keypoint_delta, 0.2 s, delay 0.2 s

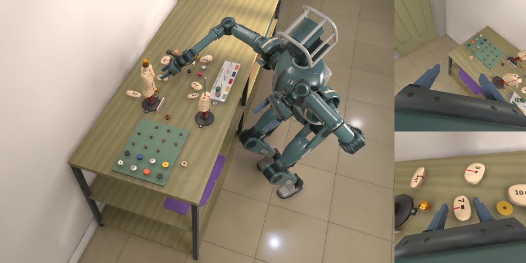R -206 1541 1674, -73 68 5, 7 1 100, 59. L 261 1187 1012, -70 68 -20, -27 0 96, 91. Base. Camera 1585, 0 78 62, 100 0 0

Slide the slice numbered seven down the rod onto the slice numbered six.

R495525500499500499499500499 L500500500 B500500500
